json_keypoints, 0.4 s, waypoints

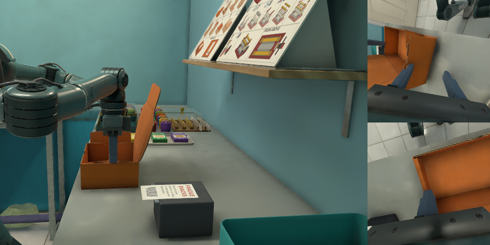R 457 -122 83, 0 -2 -100, 3 100 -2, 0. L 448 206 59, 0 -73 -69, 1 69 -73, 69. Base. Camera 461 -1040 361, 19 96 -19, 98 -19 4
{"right": {"points": [456.8, -120.5, 203.1, 456.6, -132.4, 83.3, 457.2, -112.4, 83.0]}, "left": {"points": [448.2, 293.2, 141.5, 448.2, 236.5, 26.7, 447.4, 175.2, 91.8]}, "base": [0.0, 0.0, 0.000]}

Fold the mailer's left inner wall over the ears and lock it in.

{"right": {"points": [457.3, -118.5, 192.5, 455.9, -128.8, 72.6, 456.5, -108.8, 72.5]}, "left": {"points": [448.7, 249.1, 126.2, 448.1, 175.9, 22.2, 447.8, 127.0, 90.8]}, "base": [0.0, -0.1, -0.001]}
